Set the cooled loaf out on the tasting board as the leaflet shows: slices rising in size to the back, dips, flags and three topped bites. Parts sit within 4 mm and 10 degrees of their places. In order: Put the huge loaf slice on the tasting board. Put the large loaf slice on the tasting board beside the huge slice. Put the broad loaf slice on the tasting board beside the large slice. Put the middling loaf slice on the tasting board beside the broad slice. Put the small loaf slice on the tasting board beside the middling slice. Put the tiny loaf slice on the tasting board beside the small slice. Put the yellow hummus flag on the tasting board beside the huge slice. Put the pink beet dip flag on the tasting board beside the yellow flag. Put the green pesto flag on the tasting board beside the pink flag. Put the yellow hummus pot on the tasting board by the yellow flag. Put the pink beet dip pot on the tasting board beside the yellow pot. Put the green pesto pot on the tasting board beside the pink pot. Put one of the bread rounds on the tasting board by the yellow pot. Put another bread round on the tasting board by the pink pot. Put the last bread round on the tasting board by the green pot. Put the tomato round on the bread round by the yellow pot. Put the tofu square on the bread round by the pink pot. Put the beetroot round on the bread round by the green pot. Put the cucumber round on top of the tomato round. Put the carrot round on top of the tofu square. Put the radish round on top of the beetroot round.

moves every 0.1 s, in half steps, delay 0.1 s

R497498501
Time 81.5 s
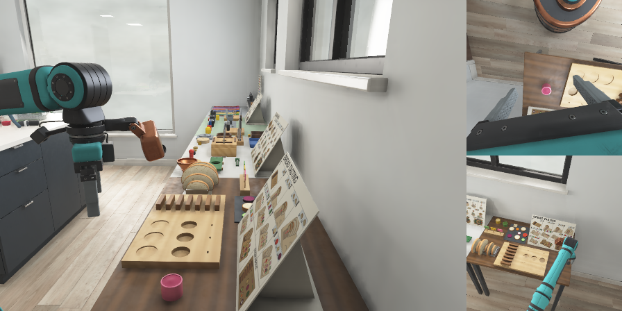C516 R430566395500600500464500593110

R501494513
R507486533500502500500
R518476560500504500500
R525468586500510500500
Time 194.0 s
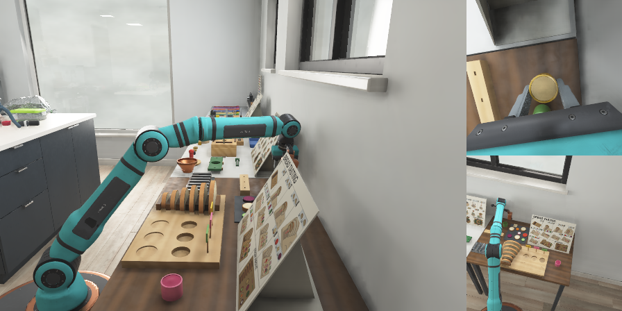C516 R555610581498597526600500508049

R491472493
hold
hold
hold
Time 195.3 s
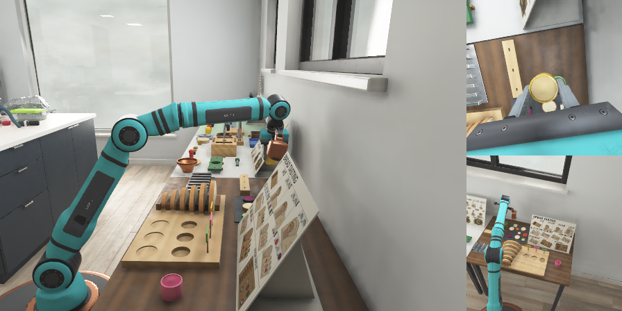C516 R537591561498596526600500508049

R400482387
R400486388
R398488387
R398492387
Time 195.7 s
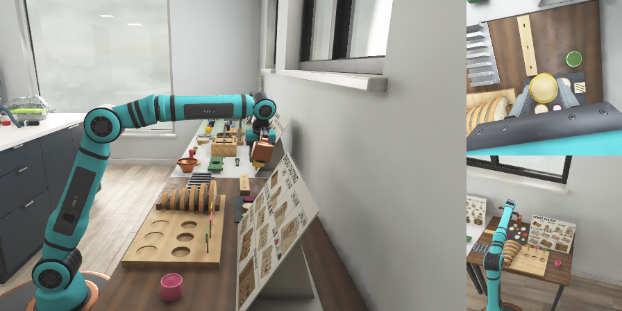C516 R522589543498596526600500508049

R398494387
R400496387
R400498389
R400502389
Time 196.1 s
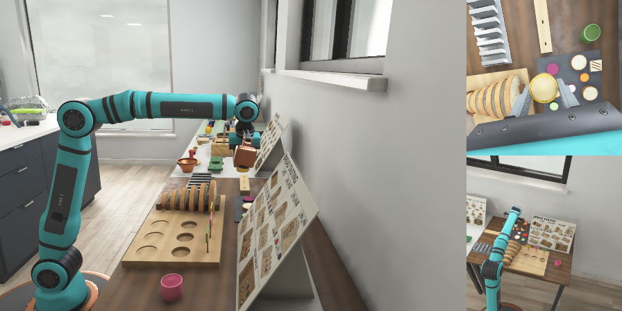C516 R506589525498596526600500508049

R398506389
R400512387
R400518389
R402524390
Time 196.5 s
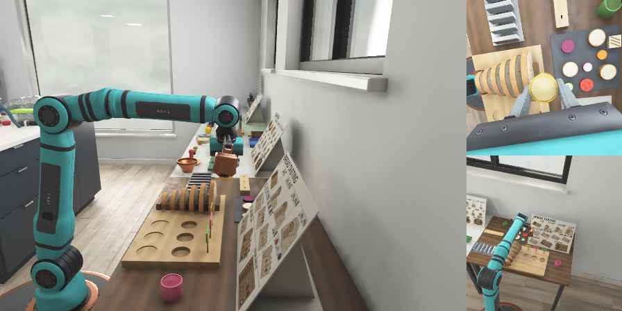C516 R490590507498596526600500508049

R402532392
R406546394
R411560401
R423578415
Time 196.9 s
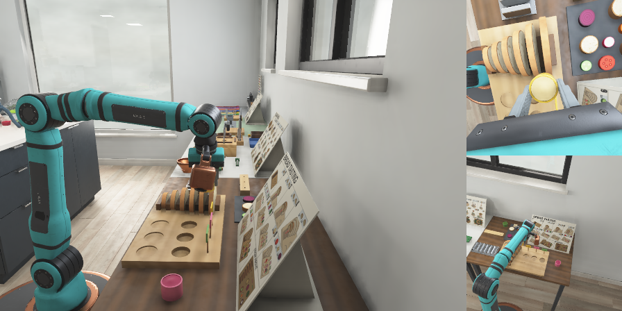C516 R475596489498596526600500508049

R437592431
R456590452
R474578472
R487548488
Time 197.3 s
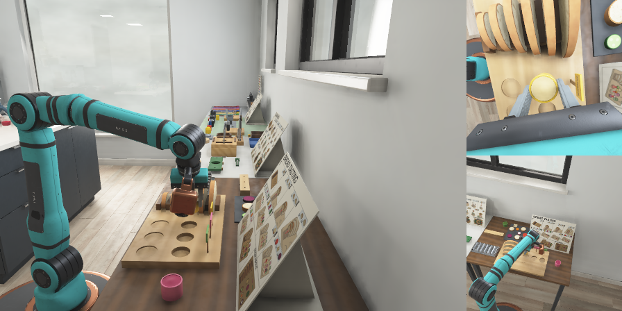C516 R466610479498596526600500508049

R494524497
hold
hold
hold
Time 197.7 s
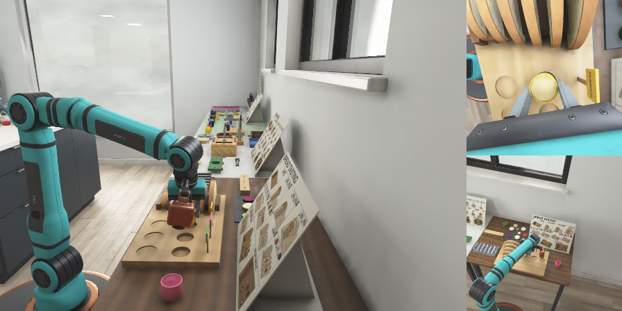C516 R465615478498597526600500508049

hold
R498502500
R498508500
R498516502
R498522502
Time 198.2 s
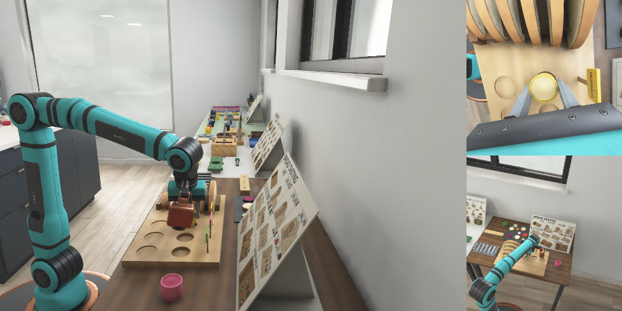C516 R465617477498597526600500508049

R498524502
R498522500
R498514500
hold
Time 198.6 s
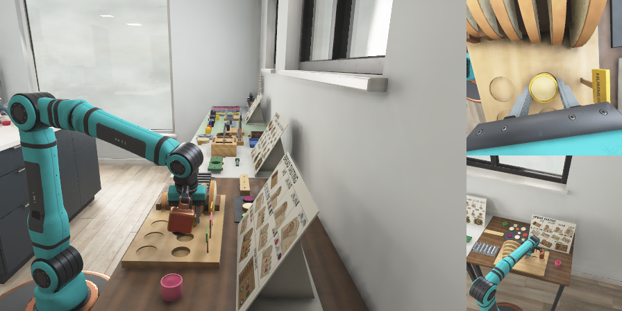C516 R465621477498597526600500508049

hold
hold
hold
hold
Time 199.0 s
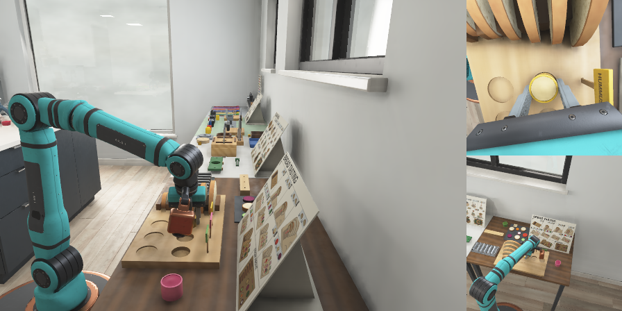C516 R465621477498597526600500508049

R498498502
R497498504
hold
hold
hold
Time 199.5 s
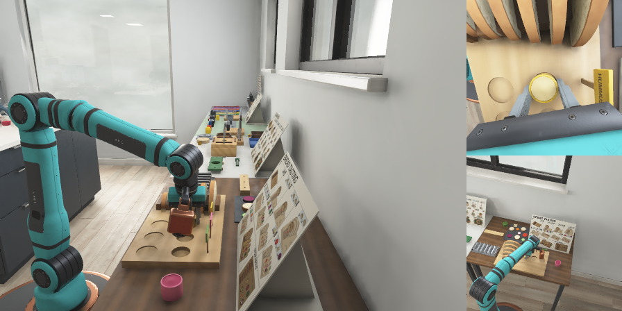C516 R465621478498597526600500508049

R498500502500500500514
R498500502500500500513
hold
hold
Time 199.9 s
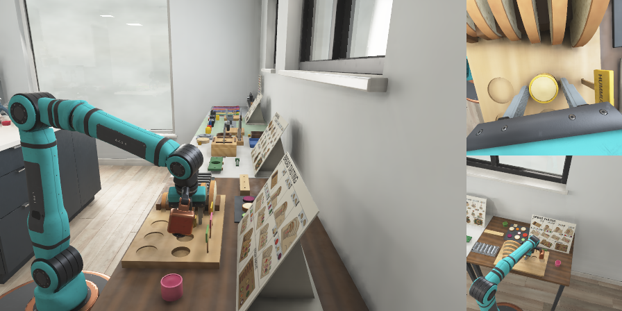C516 R465621478498597526600500508062

R498492500
R498472500
R496448499
R497420492
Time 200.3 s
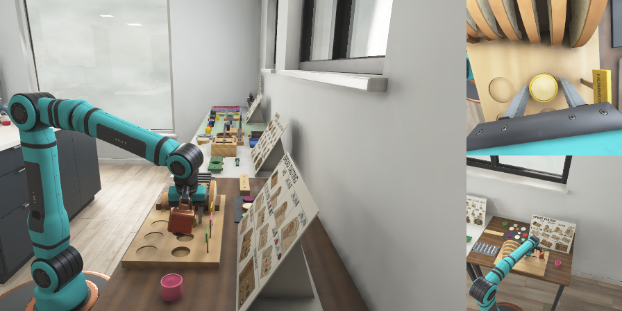C516 R465618478498597526600500508062

R497404477496500499500
R498406443492500499500
R498418409490500499500
R498440379488500498500
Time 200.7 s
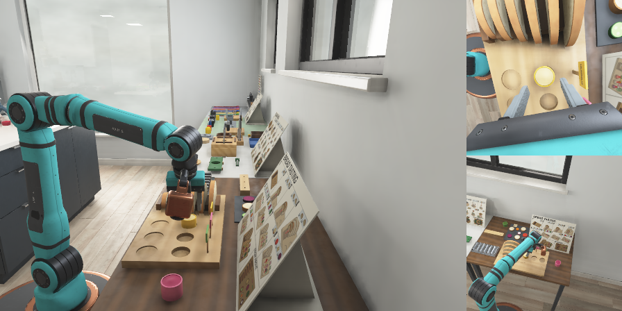C516 R465604471498597523600500508062

R500458361486500498500
R498474353484500500500
R498486349484500500500
R497494349484500500500
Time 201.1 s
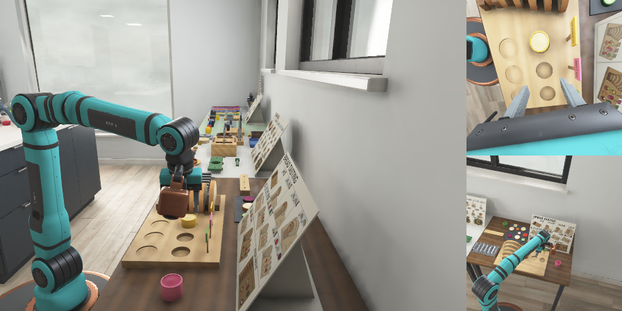C516 R465599448499599516600500508062

R499500347484500498500
R498506347482500498500
R498512347482500498500
R498524353484500498500
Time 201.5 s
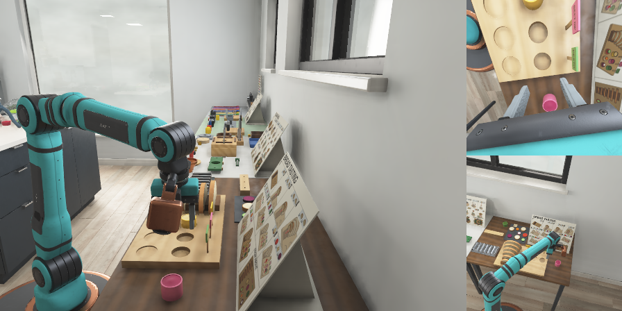C516 R465599424500600507600500508062

R498536365486500499500
R497546395488500499500
R498548432
R497536464
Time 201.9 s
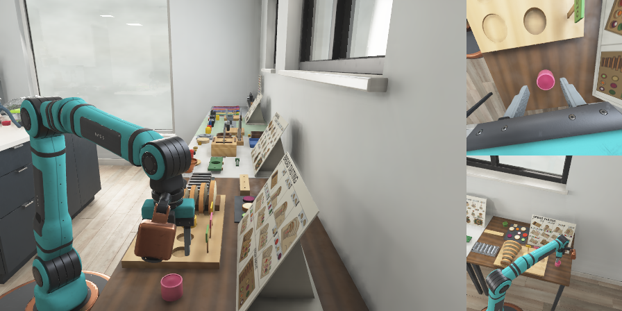C516 R465606405500600502600500508062

hold
hold
R498500500
hold
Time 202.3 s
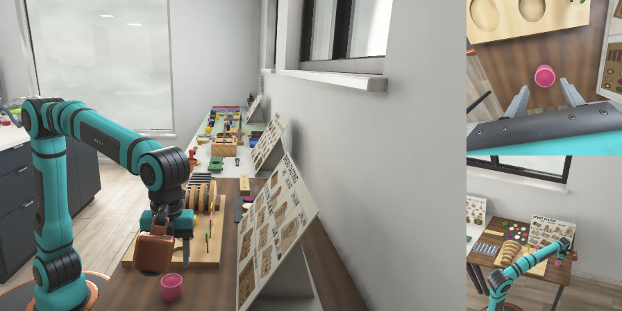C516 R465609403500600500600500508062

hold
R500522502
R500546502
R500566502
R498568502
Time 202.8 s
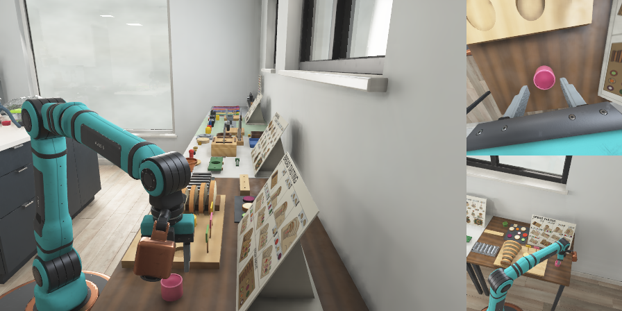C516 R466615403500600500600500508062

R498560502
R498548502
R498530502
hold
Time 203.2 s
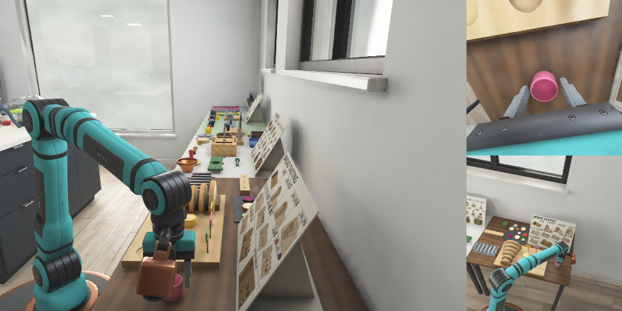C516 R466624403500600500600500508062

hold
hold
hold
R498498502500500500483
hold
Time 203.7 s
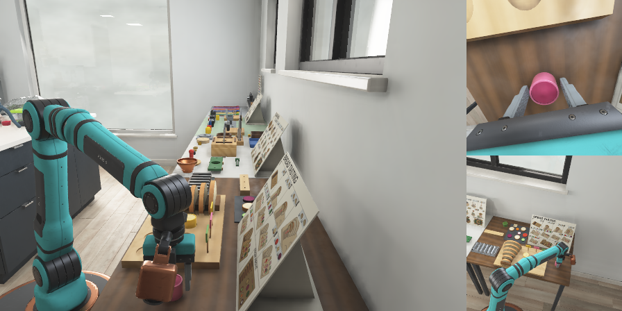C516 R466624403500600500600500508060

hold
hold
R498488502500500500495
R498470502
R497454512
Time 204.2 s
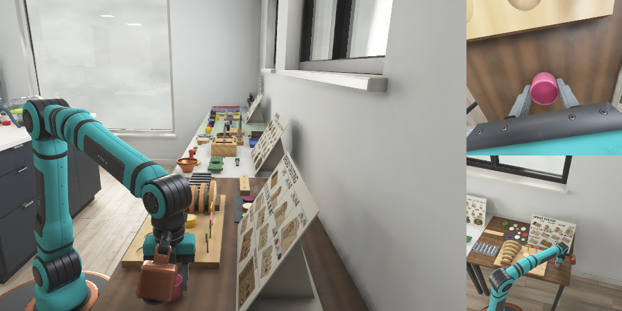C516 R466623403500600500600500508049

R498448532
R496454552
R497466568
R497478562
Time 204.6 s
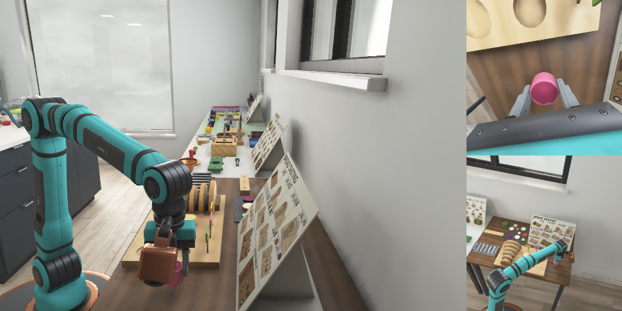C516 R465616410500600500600500508049

R497486542
hold
hold
hold
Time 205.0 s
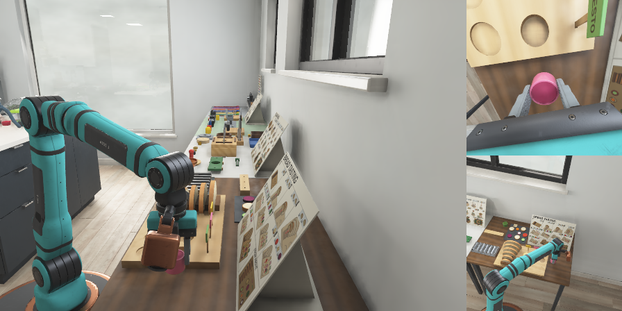C516 R465615415500600500600500508049

hold
R496496524
R496496550
R497496588
R497496614
